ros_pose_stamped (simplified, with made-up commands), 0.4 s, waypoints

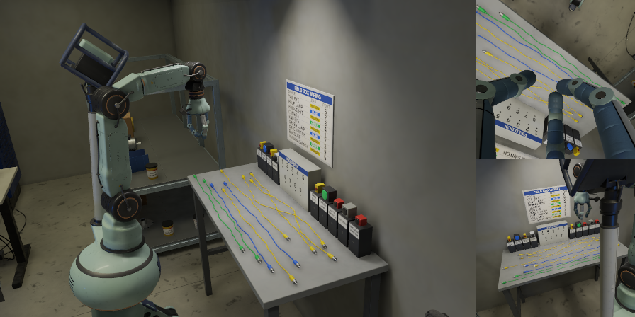R 338 71 447, 0 0 -100, 0 100 0, 20, tips 0 -34 147, 9 5 147, -9 5 147. Base. Camera -173 -1396 937, 39 85 -37, 90 -44 -7
pose: {position: {x: 0.3378, y: 0.0708, z: 0.4473}, orientation: {x: 0.000, y: 1.000, z: 0.000, w: 0.001}}
gripper: {position: 0.0201}
thumb: {thumb_x: 0.0000, thumb_y: -0.0339, thumb_z: 0.1466}
index: {index_x: 0.0088, index_y: 0.0050, index_z: 0.1466}
middle: {middle_x: -0.0088, middle_y: 0.0050, middle_z: 0.1466}
base: {forward: 0.0000, left: 0.0000, turn_left: 0.000}

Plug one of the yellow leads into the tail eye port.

pose: {position: {x: 0.3381, y: 0.0707, z: 0.4471}, orientation: {x: 0.000, y: 1.000, z: 0.000, w: 0.000}}
gripper: {position: 0.0198}
thumb: {thumb_x: 0.0000, thumb_y: -0.0347, thumb_z: 0.1472}
index: {index_x: 0.0086, index_y: 0.0050, index_z: 0.1467}
middle: {middle_x: -0.0086, middle_y: 0.0049, middle_z: 0.1467}
base: {forward: 0.1063, left: 0.0549, turn_left: 0.014}
